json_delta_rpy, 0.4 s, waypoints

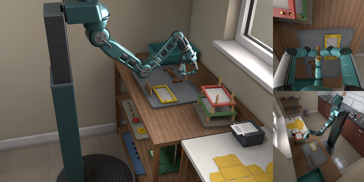R 587 30 182, -1 0 -100, -86 51 1, 8, tips 0 -11 136, 11 7 135, -11 6 136. Base. Camera -92 -1473 1056, 21 83 -52, 97 -24 0

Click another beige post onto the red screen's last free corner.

{"arm": {"position": {"x": 65.5, "y": -67.9, "z": 20.0}, "rotation": {"roll": -0.1, "pitch": -0.6, "yaw": -5.4}, "grip": 0.04, "thumb": {"thumb_x": 0.0, "thumb_y": 17.6, "thumb_z": -15.5}, "index": {"index_x": -23.0, "index_y": -14.0, "index_z": -23.7}, "middle": {"middle_x": 23.9, "middle_y": -14.0, "middle_z": -23.8}}, "base": {"forward": 0.2, "left": 0.0, "turn_left": 0.0}}
